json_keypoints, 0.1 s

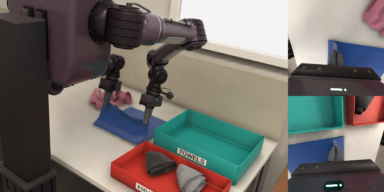R 435 -73 915, -27 0 -96, -96 0 27, 4. L 437 168 916, -27 0 -96, 96 0 -27, 3. Base. Camera -576 -760 1551, 75 53 -39, 60 -80 8
{"right": {"points": [468.1, -72.6, 1030.7, 447.1, -73.2, 911.9, 423.9, -73.1, 918.5]}, "left": {"points": [469.2, 168.0, 1031.3, 447.8, 168.4, 912.7, 425.8, 168.4, 918.8]}, "base": [0.0, 0.0, 0.000]}

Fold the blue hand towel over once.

{"right": {"points": [483.9, -73.1, 1016.4, 460.2, -73.4, 898.2, 439.4, -73.4, 904.4]}, "left": {"points": [484.6, 168.6, 1017.0, 460.6, 169.2, 899.0, 441.4, 169.1, 904.6]}, "base": [-0.1, -0.2, 0.000]}
